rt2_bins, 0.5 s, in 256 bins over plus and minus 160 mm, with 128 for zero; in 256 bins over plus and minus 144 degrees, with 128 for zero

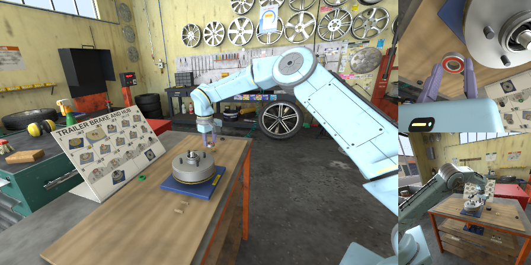R 682 -47 139, 0 0 -100, -1 100 0, 38. Base. Camera 137 382 451, 76 -55 -36, -61 -79 -8

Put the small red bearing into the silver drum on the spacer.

0 115 199 153 128 128 126 156 128 128 128
